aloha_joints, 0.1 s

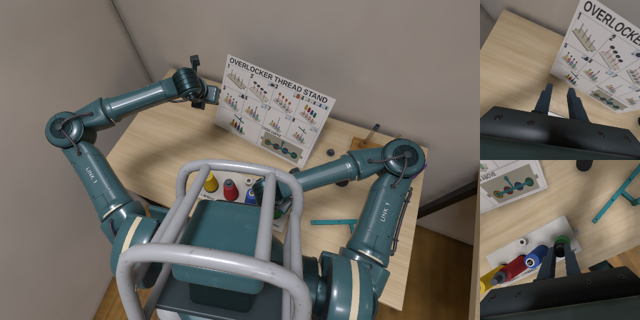R joints 102 17 -93 136 -93 97 143, 280 -56 172, 28 -13 -95, -41 -91 1, 17. L joints 116 50 -104 107 -96 76 58, 529 224 271, 47 1 -88, 1 -100 0, 29. Torso joints 375. Base. Camera 19 -44 963, 41 15 -90, 24 -97 -5
[2.028, 0.879, -1.811, 1.861, -1.668, 1.331, 1.004, 0.26, 1.772, 0.294, -1.631, 2.378, -1.620, 1.685, 2.490, 0.16, 0.375, 0.000, 0.000, 0.000]

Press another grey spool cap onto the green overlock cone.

[2.027, 0.879, -1.811, 1.861, -1.668, 1.330, 1.004, 0.26, 1.769, 0.295, -1.634, 2.379, -1.626, 1.683, 2.489, 0.00, 0.375, 0.000, 0.000, 0.000]
